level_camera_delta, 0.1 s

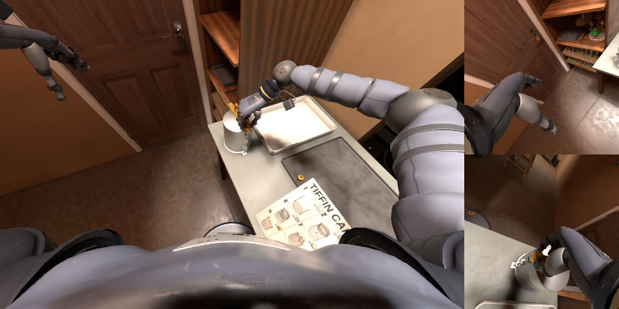R 60 475 409, 0 100 -1, -98 0 -20, 11, tips 14 28 124, 17 62 125, 7 45 69, -10 42 62, -22 40 56. L -403 243 360, 0 100 0, 1 0 -100, 96, tips 15 12 123, 21 -106 124, 4 -106 125, -13 -107 122, -28 -104 102. Base. Camera 1485, 0 86 51, 100 0 0

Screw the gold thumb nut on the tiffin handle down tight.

R500500499500500500489t503499500i498502500m500500499r500500499l500500500 L500500500 B500500500
